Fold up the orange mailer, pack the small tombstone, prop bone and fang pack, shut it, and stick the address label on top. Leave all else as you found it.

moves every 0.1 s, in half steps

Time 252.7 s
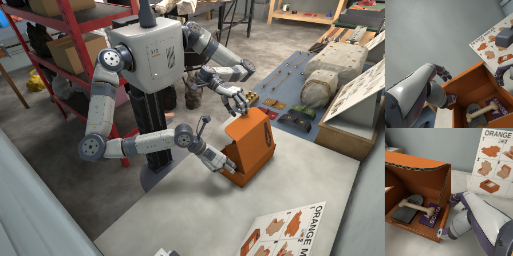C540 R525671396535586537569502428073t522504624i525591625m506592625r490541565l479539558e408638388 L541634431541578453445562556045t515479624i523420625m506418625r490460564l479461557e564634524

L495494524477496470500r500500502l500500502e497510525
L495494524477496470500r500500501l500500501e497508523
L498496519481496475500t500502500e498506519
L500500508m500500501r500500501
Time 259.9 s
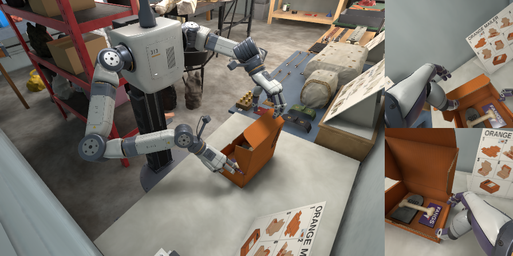C540 R525671396536586537569502428073t523503624i525591625m506592625r490541565l479539558e408638388 L560615406500599483431512571063t515492625i524414625m506414625r490460566l479461560e571607502

hold
hold
hold
L528520468505498505500
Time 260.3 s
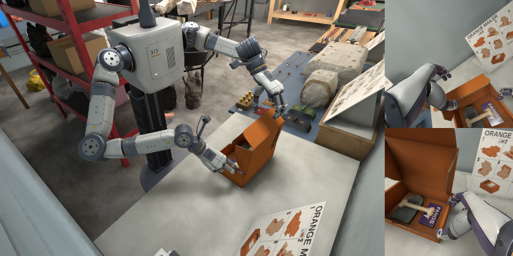C540 R525671396536586537569502428073t523503624i525591625m506592625r490541565l479539558e408638388 L560615406499599484431511571063t515492625i524414625m506414625r490460566l479461560e571606502

L549536443508498511500e487490468
L542550446514500518500e484494464
L516556470517500521500
L491556496516500517500
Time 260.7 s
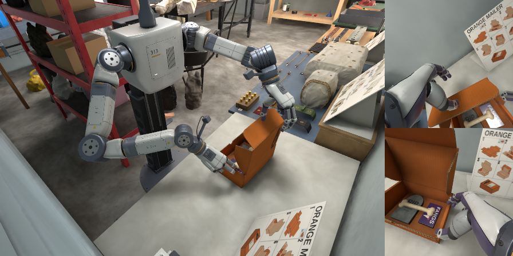C540 R525671396536586537569502428073t523503624i525591625m506592625r490541565l479539558e407638388 L566624398488599492430497571063t515492625i524414625m506414625r490460566l479461560e568606496

L480550512511500512500
L474544524
L473540528502500502500
L474540530
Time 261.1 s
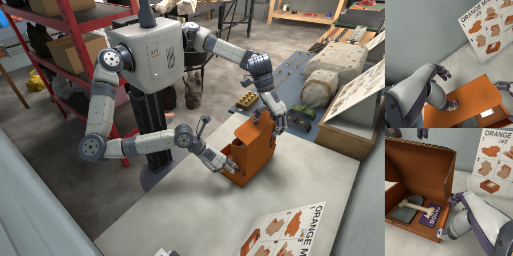C540 R525671396536586537569502428073t523503624i525591625m506592625r490541565l479539558e408638388 L561631402483599497430490571063t515492625i524414625m506414625r490460566l479461560e567611498

L475540528
L475544528
L475544528
L475544528
